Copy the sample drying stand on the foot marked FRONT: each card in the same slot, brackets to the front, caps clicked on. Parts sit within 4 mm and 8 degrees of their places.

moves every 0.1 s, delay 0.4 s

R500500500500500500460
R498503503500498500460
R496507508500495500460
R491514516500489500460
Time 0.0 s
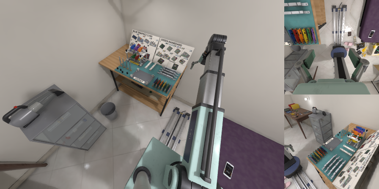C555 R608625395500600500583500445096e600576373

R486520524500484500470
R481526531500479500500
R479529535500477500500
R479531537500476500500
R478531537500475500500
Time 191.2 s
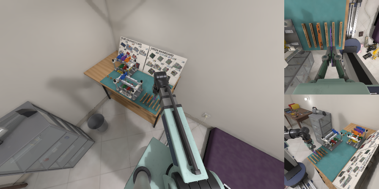C555 R524661367501600500583499444000e528607342

R443478537
R443478537
R443479537
R444479537
R443480537
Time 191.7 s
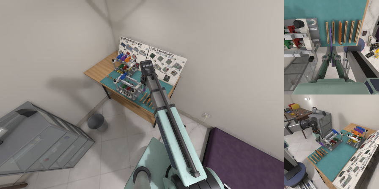C555 R504653380501600500583499444000e508599358

R444483537
R449494533
R458505528
R472515518
R486518509
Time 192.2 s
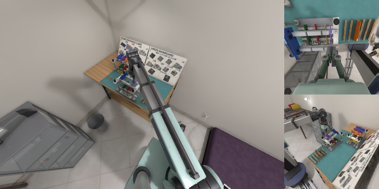C555 R481644396501600500583499444000e488591374

R495514503
hold
R500502500
hold
hold
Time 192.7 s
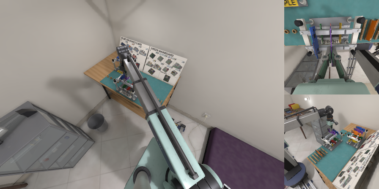C555 R468648405500600500583500444000e478594382

R500501500
R499502500
R499504500
R499506500
R500507500
R500507500
R500507500
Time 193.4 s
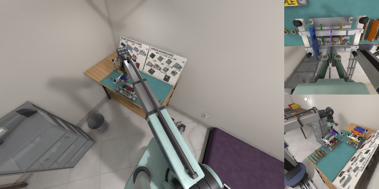C555 R467649405500600500583500444000e478595382

R500508500
R500508500
R500508500
R500507500
R500506500
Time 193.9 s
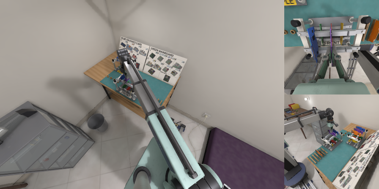C555 R467651405500600500583500444000e478598382

R500504500
hold
hold
R500502500500500500516
hold
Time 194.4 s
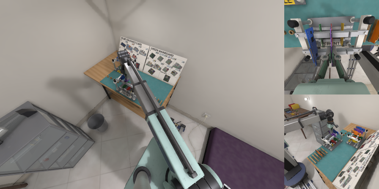C555 R467654405500600500583500444000e478600382

hold
hold
hold
hold
R500496500
R500488500
